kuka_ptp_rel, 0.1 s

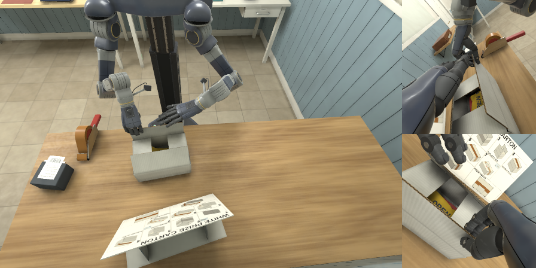R joints 18 31 -49 111 14 -95 21, 459 -43 980, -1 0 -100, 94 35 -1, 0, tips 16 40 124, 21 52 125, 4 51 125, -12 49 122, -27 49 109. L joints 64 45 -63 106 88 -84 -46, 426 146 1025, 8 -27 -96, -27 92 -28, 28, tips 56 -104 74, 26 -141 101, 5 -153 102, -18 -145 98, -40 -122 85. Torso joints 632. Base. Camera 958 232 1745, -54 1 -84, -3 100 3

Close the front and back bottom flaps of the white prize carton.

R: PTP_REL {A1 2.45, A2 0.09, A3 0.80, A4 -0.55, A5 3.49, A6 1.07, A7 -5.06}
